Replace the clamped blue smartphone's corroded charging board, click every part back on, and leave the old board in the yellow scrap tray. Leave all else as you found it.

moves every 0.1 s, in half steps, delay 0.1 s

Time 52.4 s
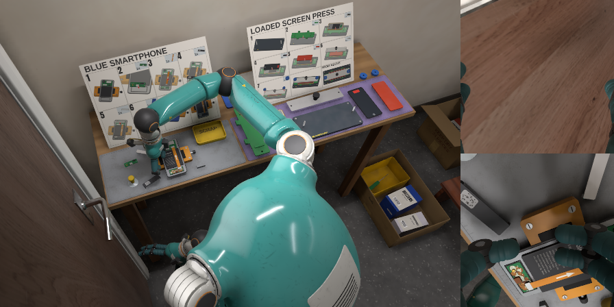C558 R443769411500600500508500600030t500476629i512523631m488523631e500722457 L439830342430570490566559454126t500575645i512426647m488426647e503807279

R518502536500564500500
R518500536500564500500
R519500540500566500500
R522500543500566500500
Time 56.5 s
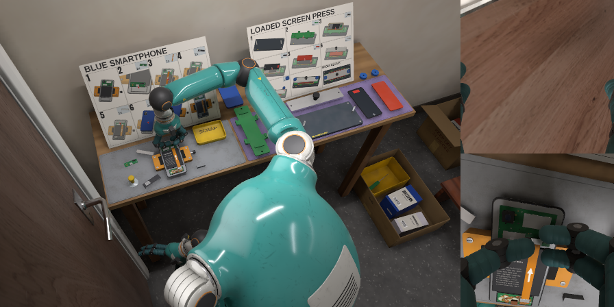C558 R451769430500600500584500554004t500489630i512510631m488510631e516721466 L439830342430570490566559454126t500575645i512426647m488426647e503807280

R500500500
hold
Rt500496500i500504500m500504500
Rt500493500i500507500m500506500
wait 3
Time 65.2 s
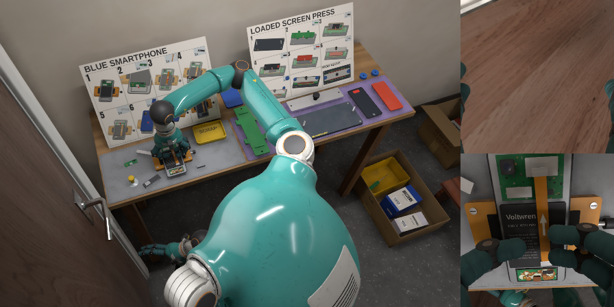C558 R454769416500600501595500530018t500482630i512517630m488517631e510721464 L439830342430570490566559454126t500575645i512426647m488426647e503807280

R518500436499528498500e471492482
R515500447499520498500e474496483
R510500465500512500500e484498490
R506500486e495502497
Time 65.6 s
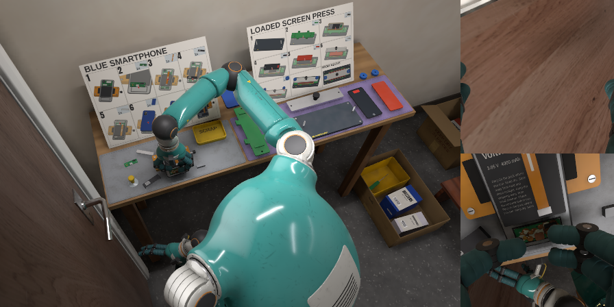C558 R457769403501600501599499512018t500482630i512517630m488517631e505719460 L439831342430571490566559454126t500575645i512426647m488426647e503807279

hold
R498500501
hold
R500500500
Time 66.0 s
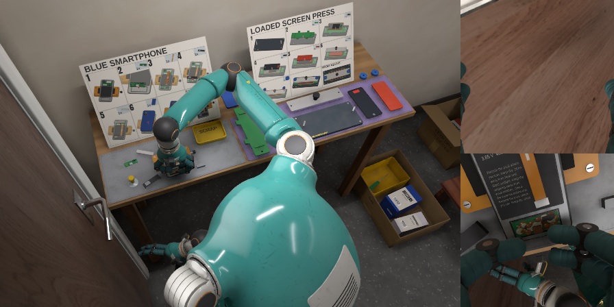C558 R457769402500600501599500511018t500482630i512517630m488517631e504719459 L439830342430571490566559454126t500575645i512426647m488426647e503807280

R500504500
R500512500
R500516500
R501516502
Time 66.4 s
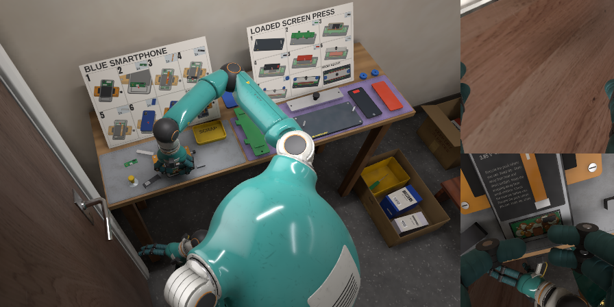C558 R457771402500600501599499511018t500482630i512517630m488517631e504720459 L439830342430571490566559454126t500575645i512426647m488426647e503807280

R501512502
R500508500
R500506500
hold
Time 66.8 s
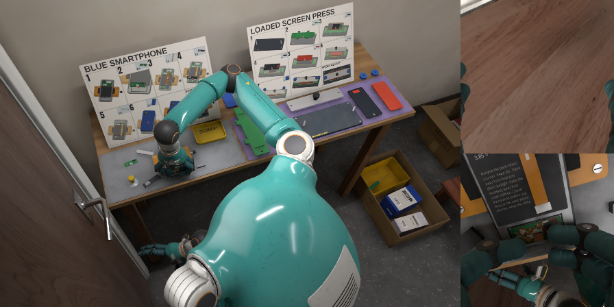C558 R457773402500600501599500511018t500482629i512517630m488517631e504721460 L439830342430570490566559454126t500575645i512426647m488426647e503807280

hold
Rt500500501
Rt500504501i500495500m500495500
hold
Rt500504501i500495500m500495500
Rt500503501i500495500m500495500
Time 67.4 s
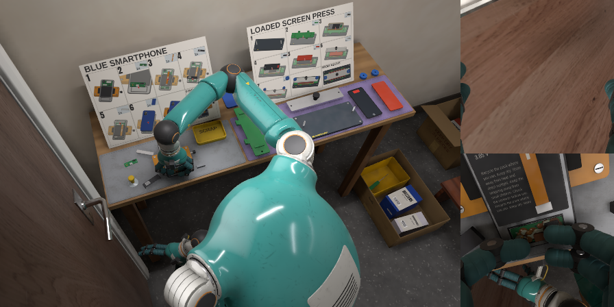C558 R457773402500600501599500511010t500486629i512513631m488513631e504722460 L439830342430571490566559454126t500575645i512426647m488426647e503807279

Rt500503501i500495500m500495500
Rt500503501i500500499m500495500
Rt500503501i500501500m500495500
Rt500503501m500496500
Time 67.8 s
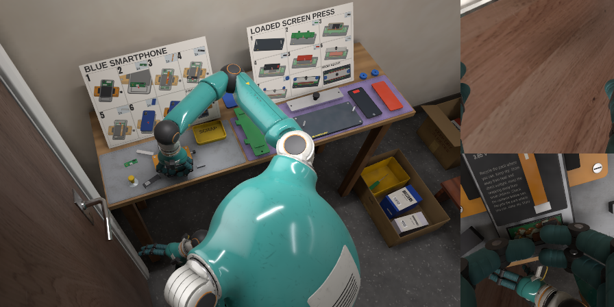C558 R457773402500600501599500511003t500490629i512511631m488508631e504722460 L439830342430570490566559454126t500575645i512426647m488426647e503807280

Rt500504500
Rt500500499i500498499m500499499
Rt500501498i500497498m500499498
hold
Rt500502499i500496499m500499499
R502498499m500499500
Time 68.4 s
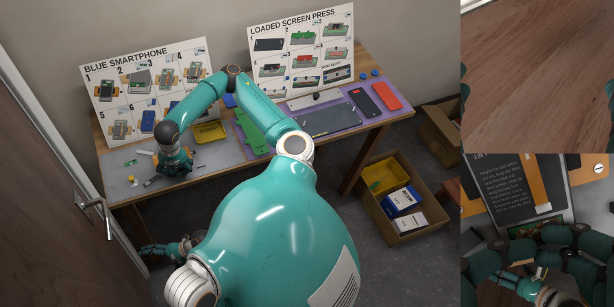C558 R457773402500600501599500511000t500491629i512511630m488504629e504722460 L439830342430570490566559454126t500575645i512426647m488426647e503807280

R500496500
R500494500i500497499
R500492500t500502499i500498499m500501501
R500490500
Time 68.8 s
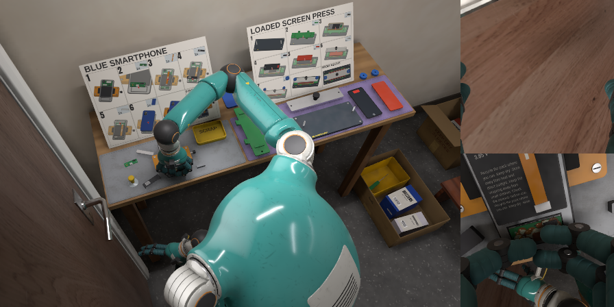C558 R457772402500600501599499511000t500491629i512511631m488503629e504721459 L439830342430570490566559454126t500575645i512426647m488426647e503807280

R500490500
R500488500
R500486500
hold
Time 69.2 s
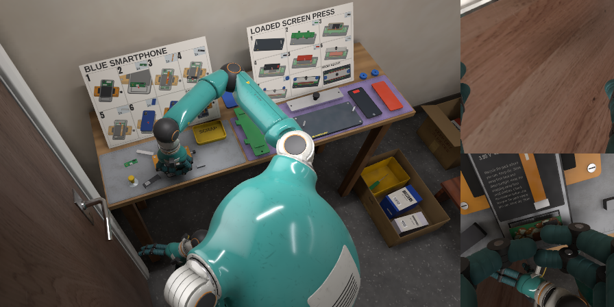C558 R457770402500600501599499511000t500491629i512511631m488504630e504720459 L439830342430570490566559454126t500575645i512426647m488426647e503807280

hold
hold
R508496512
R517490526500498500500
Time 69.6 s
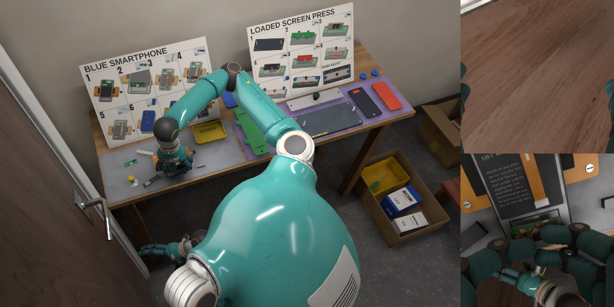C558 R457769402500600501599499511000t500491629i512511631m488504630e504719459 L439830342430571490566559454126t500575645i512426647m488426647e503807280

R532492549500494500500
R543498566500492500500
R551500578500490500500
R555500583499488498500
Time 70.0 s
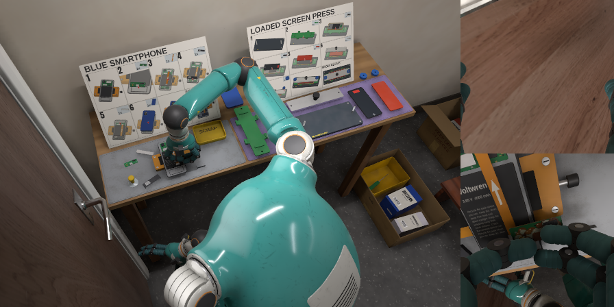C558 R465768414500600501599500516000t500491629i512511631m488504630e514719465 L439830342430571490566559454126t500575645i512426647m488426647e503807279

R555498583499486498500
R558498585500486500500e603490523
R554500580500488500500e601486515
R550500573501490497500
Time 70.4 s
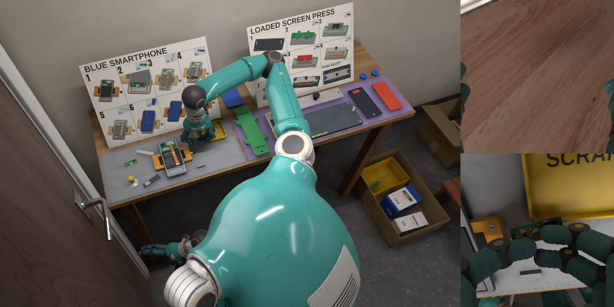C558 R477767432500600500597500525000t500491629i512511631m488504630e536719472 L439830342430571490566559454126t500575645i512426647m488426647e503807279

R537500558501494497500
R528500542500496500500
R515500521
R504500507
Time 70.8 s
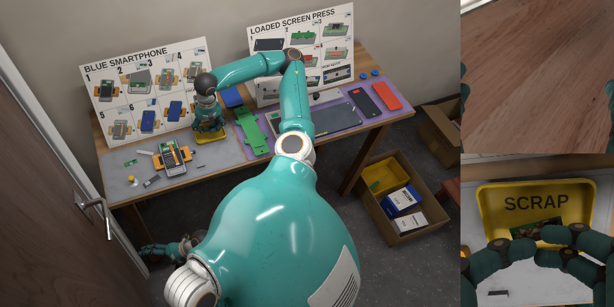C558 R485767443500600500595500530000t500491629i512511631m488504630e552717473 L439830342430571490566559454126t500575645i512426647m488426647e503807279

R498500501502500499500
hold
R500502500
R500514500
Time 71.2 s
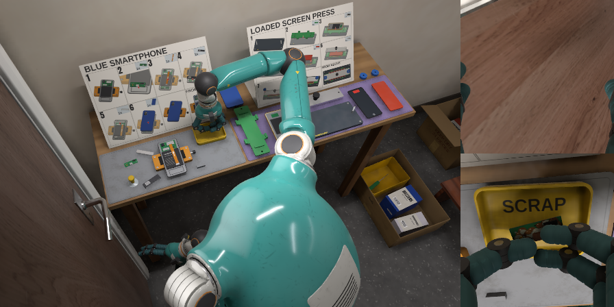C558 R485767444500600501595499530000t500491629i512511631m488504630e553717473 L439830342430570490566559454126t500575645i512426647m488426647e503807279

R497524499
R497528499
R499526498
R500522500
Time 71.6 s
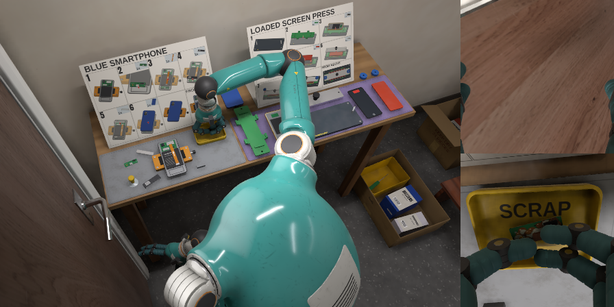C558 R484772443500600501595499530000t500491629i512511631m488504630e552719473 L439830342430571490566559454126t500575645i512426647m488426647e503807279

R500516500
R500512500
R499508498
R500506500
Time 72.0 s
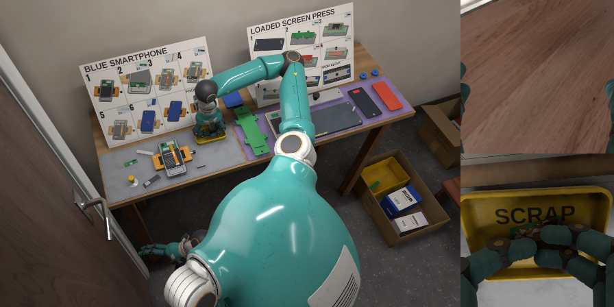C558 R484776443500600501595499530000t500491629i512511631m488504630e552720473 L439830342430571490566559454126t500575645i512426647m488426647e503807279

R500502500
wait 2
Rt500501500i500498499
Rt500500501i500499500
Rt500498500i500502500m500502500
Rt500497500i500503500m500503500
Rt500495500i500505500m500505500
Rt500492501i500508500m500510500
Rt500492501i500508500
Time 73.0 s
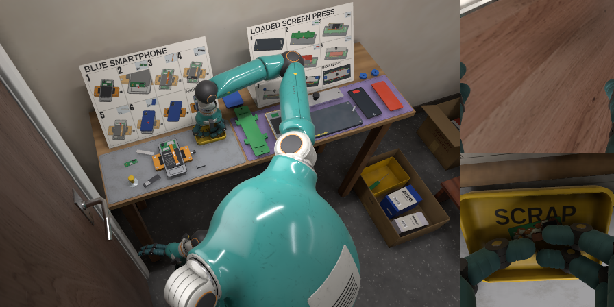C558 R484776443500600501595499530004t500489629i512513630m488507630e552720473 L439830342430570490566559454126t500575645i512426647m488426647e503807279

Rt500492501i500507501m500507501
hold
Ri500498500
R500498500i500496499
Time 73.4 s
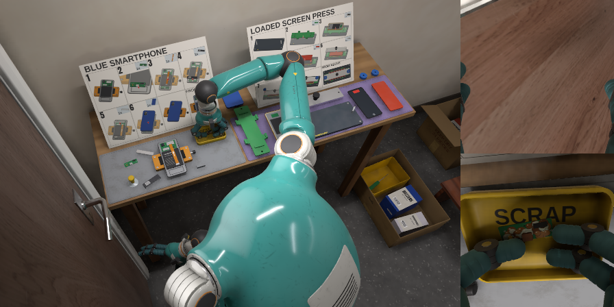C558 R484776443500600501595499530021t500480629i512521631m488515630e552720473 L439830342430570490566559454126t500575645i512426647m488426647e503807279

R500492500i500496500
R500480500t500501500i500497500
R497468499t500503500
R481460491
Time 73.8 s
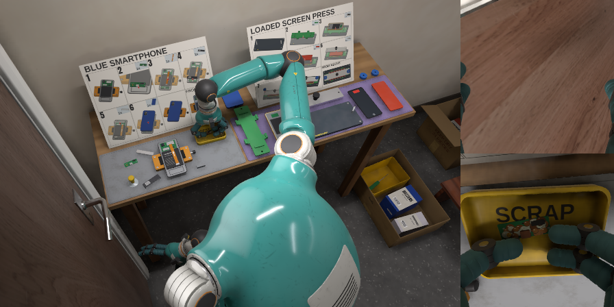C558 R484774443501600501595499530021t500479630i512517631m488516631e552720473 L439830342430570490566559454126t500575645i512426647m488426647e503807279

R456456480500502500500t500503500
R432466471e417494496
R415484461500502500500e400500489
R409496457500502500500e396504482
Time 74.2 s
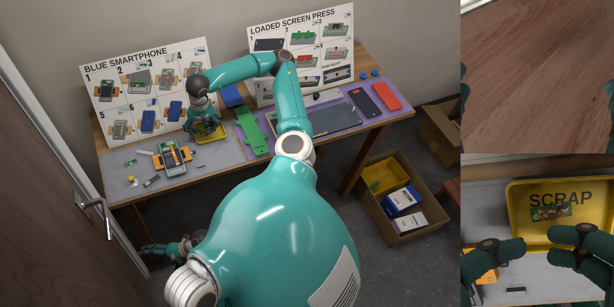C558 R476765439500600501596500529017t500482630i512516631m488516631e542718473 L439830342430570490566559454126t500575645i512426647m488426647e503807280

R407502456500502500500
R407500457501504502500
R407500457
R407502456501502502500
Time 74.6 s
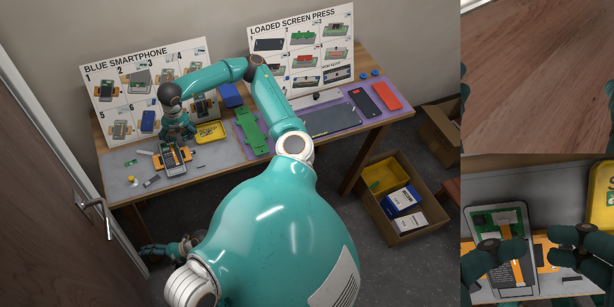C558 R456765430501600500596499527016t500483630i512516631m488516631e519719467 L439830342430570490566559454126t500575645i512426647m488426647e503807280

R407502456500504500500
R409502457
R407500457501502502500
R412506458
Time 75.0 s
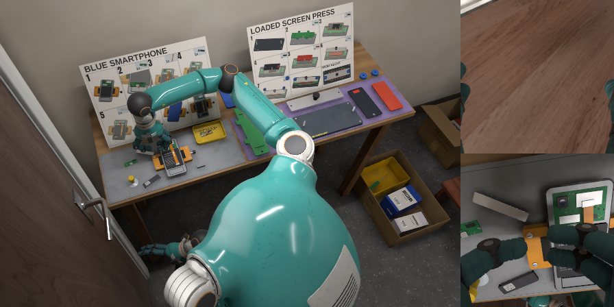C558 R436765421502600500597498525016t500483630i512516631m488516631e499720456 L439830342430570490566559454126t500575645i512426647m488426647e503807280

R417516461501502502500
R439528471
R468536485
R489532497
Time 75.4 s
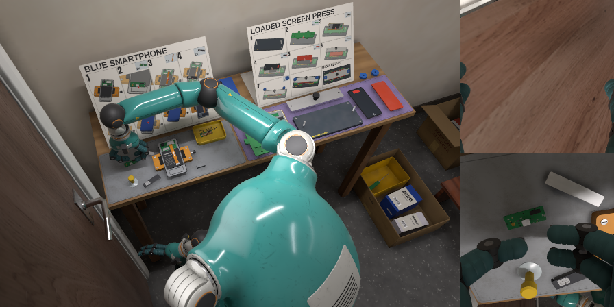C558 R419768412502600500597498524016t500483630i512516631m488516631e486721442 L439830342430571490566559454126t500575645i512426647m488426647e503807280

R498516501
hold
hold
hold
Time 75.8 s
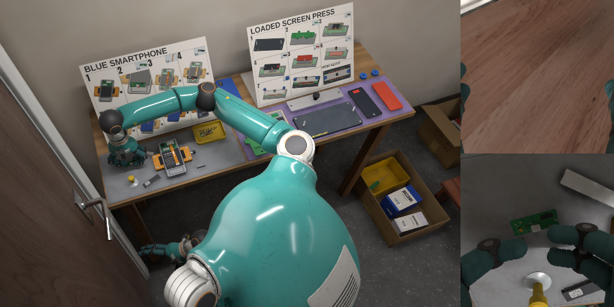C558 R417772412501600501597499524016t500483630i512516631m488516631e485723442 L439830342430571490566559454126t500575645i512426647m488426647e503807280

R499508503
R497516503
R498516501
R500514500
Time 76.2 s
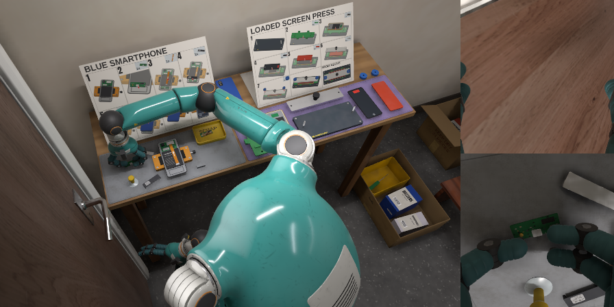C558 R417775412501600501597499524016t500483630i512516631m488516631e485724442 L439830342430571490566559454126t500575645i512426647m488426647e503807279

R500510500
R500506500
hold
R500502500
Rt500499500
R500502500
Rt500503500i500496500m500496500
Rt500504501i500495500m500495500
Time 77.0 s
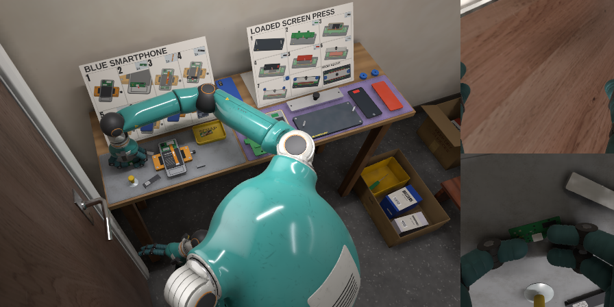C558 R417776412501600501597499524016t500483629i512516631m488516631e485725442 L439830342430570490566559454126t500575645i512426647m488426647e503807280

Ri500495500m500495500
Rt500504501i500495500m500495500
Rt500503500i500495500m500495500
Rt500503500i500495500m500495500
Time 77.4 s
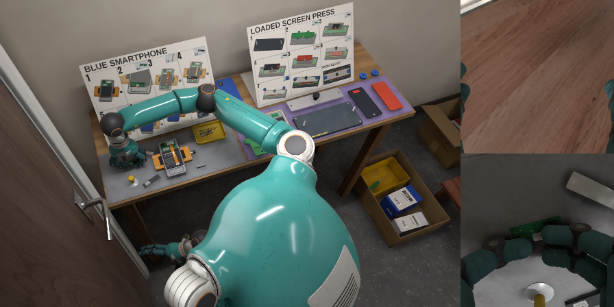C558 R417776412501600500597499524008t500487629i512512631m488511631e485725442 L439830342430570490566559454126t500575645i512426647m488426647e503807280

Rt500504500i500500499m500495500
Rt500499500i500499499m500500499
Rt500501499i500497498m500499499
Ri500496498
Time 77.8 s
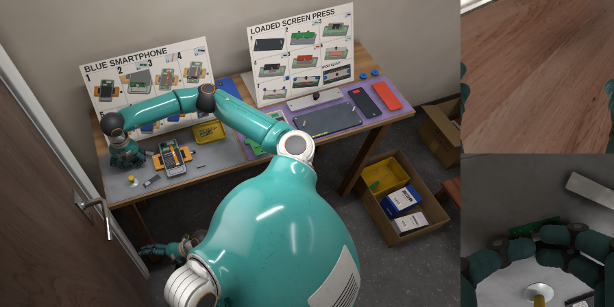C558 R417776412501600501597499524001t500490629i512510631m488506630e485725442 L439830342430571490566559454126t500575645i512426647m488426647e503807280

hold
R500498500i500497499
R500494500
R498490501
R498486501
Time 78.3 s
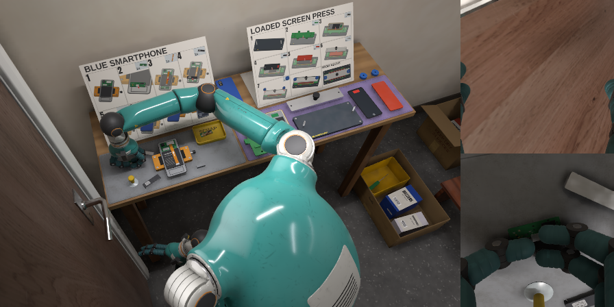C558 R417776412501600501597499524001t500489629i512509631m488506630e485725442 L439830342430571490566559454126t500575645i512426647m488426647e503807280

R500482500
R500482500
R500488500t500502499i500497499
hold
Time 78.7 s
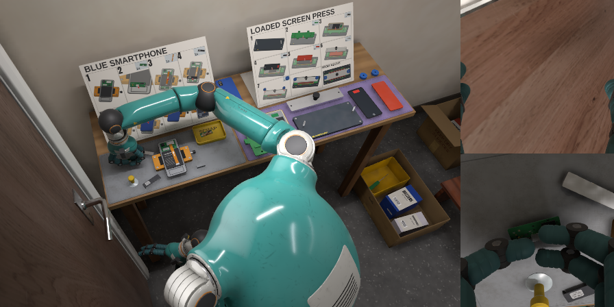C558 R417772412501600500597499524001t500489629i512509631m488506630e485723441 L439830342430570490566559454126t500575645i512426647m488426647e503807280

Rm500499500
hold
R502498499i500496498
R513488496t500503498
R531478492
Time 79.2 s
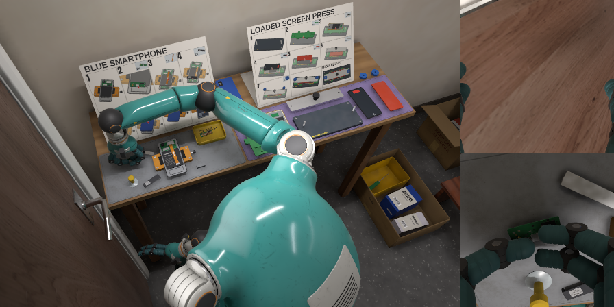C558 R417772412501600500597499524001t500489629i512509631m488505630e485723441 L439830342430571490566559454126t500575645i512426647m488426647e503807280

R560482486500504500500
R587490477498508501500
R605496474498510501500
R609500473500510500500m500499499e550494545
